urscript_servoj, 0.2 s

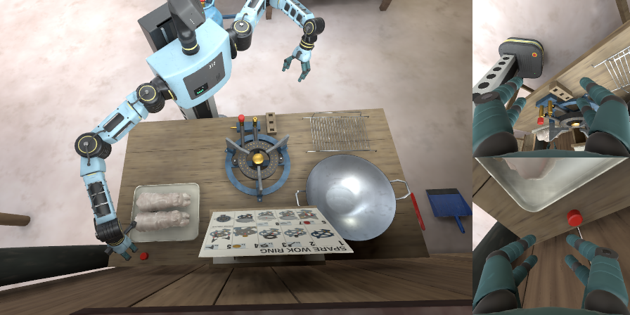R joints 73 90 -88 70 75 -62 -33, 396 -722 844, 14 -37 -92, 94 35 0, 44, tips 18 -30 131, 19 30 131, -19 30 131, -19 -31 131. L joints 83 121 -83 127 -67 84 10, 272 406 930, 4 -34 -94, 100 9 1, 84, tips 18 50 131, 19 -50 131, -19 -49 131, -19 50 131. Torso joints 637. Base. Camera 710 -294 1831, -30 19 -93, 65 75 -5
servoj([1.2821, 1.5707, -1.5397, 1.2267, 1.3106, -1.0812, -0.5839]) # right
rq_move(154) # right
set_thumb([0.018, -0.030, 0.131]) # right
set_index([0.019, 0.030, 0.131]) # right
set_middle([-0.019, 0.030, 0.131]) # right
set_ring([-0.019, -0.031, 0.131]) # right
servoj([1.4496, 2.1045, -1.4493, 2.2110, -1.1716, 1.4682, 0.1778]) # left
rq_move(64) # left
set_thumb([0.018, 0.050, 0.131]) # left
set_index([0.019, -0.050, 0.131]) # left
set_middle([-0.019, -0.049, 0.131]) # left
set_ring([-0.019, 0.050, 0.131]) # left
set_torso([0.637])
set_base([0.000, 0.000, 0.0000])

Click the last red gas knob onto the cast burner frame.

servoj([1.2636, 1.3690, -1.5265, 0.9989, 1.3115, -1.0573, -0.6136]) # right
set_index([0.019, 0.031, 0.131]) # right
rq_move(63) # left
set_middle([-0.019, -0.050, 0.131]) # left
set_base([0.000, 0.000, -0.0001])
